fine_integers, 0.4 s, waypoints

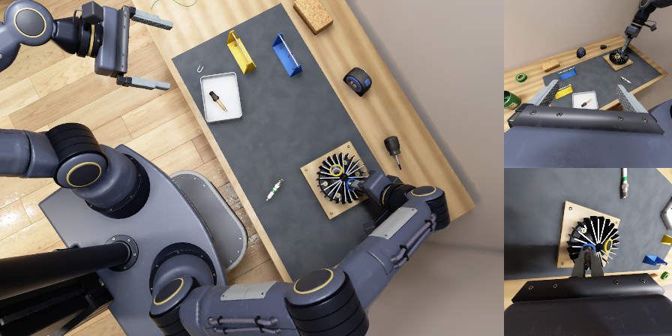R 536 -233 91, -7 40 -91, -17 90 41, 9. L 336 216 319, 68 -49 -54, -63 -77 -9, 110. Base. Camera 274 -144 990, 9 12 -99, 79 -61 0
53605,-23294,9148,2890,-30284,-6461,889,33598,21590,31931,23923,-9150,13441,11000,0,0,0

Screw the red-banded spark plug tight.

53670,-23333,9201,-7474,-28168,-5598,0,33550,21540,31955,23919,-9154,13454,11000,1,-19,0
